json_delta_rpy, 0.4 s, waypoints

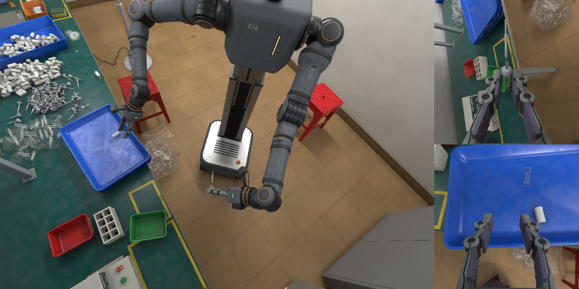R 431 -525 166, 52 -36 -77, -64 -77 -7, 42. L 631 -38 268, -8 -76 -65, -36 63 -69, 14. Camera 826 -48 1038, -46 -2 -89, -23 97 9

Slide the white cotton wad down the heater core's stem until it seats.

{"right": {"position": {"x": -30.7, "y": -82.4, "z": -49.7}, "rotation": {"roll": -3.6, "pitch": 1.7, "yaw": 10.2}}, "left": {"position": {"x": 0.0, "y": 0.1, "z": -0.1}, "grip": 0.08}}
